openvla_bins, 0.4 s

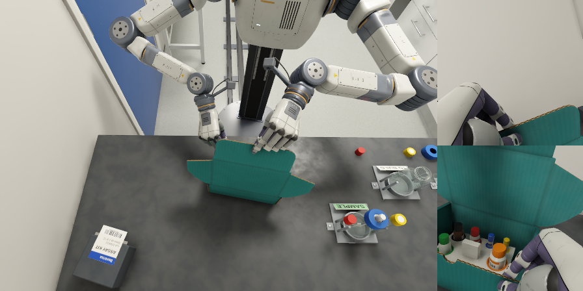R 22 0 834, 44 64 63, -18 75 -63, 0, tips 16 40 124, 17 51 125, 6 44 67, -10 40 59, -21 39 54. L 94 6 596, -53 73 44, 14 -43 89, 0, tips 16 -42 123, 16 -53 126, 6 -44 67, -10 -40 59, -21 -40 54. Base. Camera 1638, 1 -46 -89

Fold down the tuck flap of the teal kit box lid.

128 128 128 128 128 128 0 128 128 128 128 127 128 128 128 126 128 129 127 128 128 127 130 129 153 88 121 131 0 128 128 128 128 128 128 128 128 125 128 128 127 128 127 126 128 128 128
